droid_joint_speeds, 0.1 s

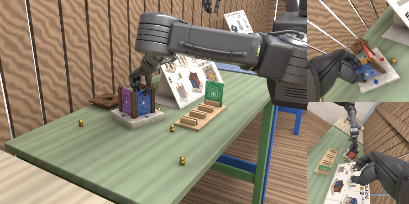R joints 164 69 -138 97 138 -81 -38, 422 -319 383, 0 0 -100, 45 89 0, 21, tips 12 23 104, 20 56 105, 6 56 105, -8 33 55, -18 33 50. L joints 103 26 -112 101 61 -56 72, 562 30 118, 0 1 -100, -96 28 0, 19, tips 13 -23 104, 20 -55 105, 5 -55 105, -9 -34 55, -18 -33 50. Torso joints 730. Base. Camera 30 973 502, 43 -83 -36, -89 -46 -1

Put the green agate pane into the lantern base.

[0.00, 0.00, 0.00, 0.00, 0.00, 0.00, 0.00, 0.74, 0.000, 0.000, 0.000, 0.000, 0.000, 0.000, 0.000, 0.000, 0.000, 0.000, 0.000, 0.000, 0.000, 0.000, 0.000, 0.27, 0.03, 0.20, 0.04, 0.40, -0.21, -0.21, 0.76, 0.000, 0.000, 0.000, 0.000, 0.000, 0.000, 0.000, 0.000, 0.000, 0.000, 0.000, 0.000, 0.000, 0.000, 0.000, 0.000, 0.000, 0.000, 0.00]
